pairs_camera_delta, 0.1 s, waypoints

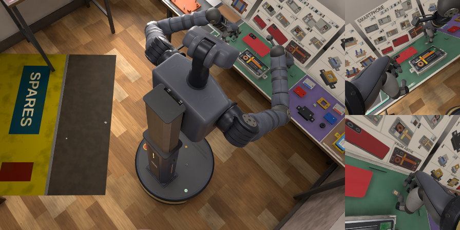R 584 -275 1600, -5 35 94, 93 -32 17, 15, tips 17 26 107, 17 68 108, 7 43 74, -10 41 66, -22 39 59. L 305 -386 1534, 10 59 80, -85 47 -24, 11, tips 17 -28 106, 18 -66 107, 6 -43 74, -10 -40 66, -21 -39 60. Base. Camera 2164, 4 -40 -92

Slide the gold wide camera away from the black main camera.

R: position x=-6 y=-1 z=-49 rotation rx=-0.1 ry=-0.5 rz=-0.8 grip=+1 thumb thumb_x=+0 thumb_y=+0 thumb_z=+0 index index_x=+0 index_y=+0 index_z=+0 middle middle_x=+0 middle_y=+0 middle_z=-1 ring ring_x=+0 ring_y=+0 ring_z=-1 little little_x=+0 little_y=+0 little_z=+0 | L: position x=+0 y=+0 z=+0 grip=+1 thumb thumb_x=+0 thumb_y=+0 thumb_z=+0 index index_x=+0 index_y=+0 index_z=+0 middle middle_x=+0 middle_y=+0 middle_z=+0 ring ring_x=+0 ring_y=+0 ring_z=+0 little little_x=+0 little_y=+0 little_z=+0 | base forward=+0 left=+0 turn_left=+0.0
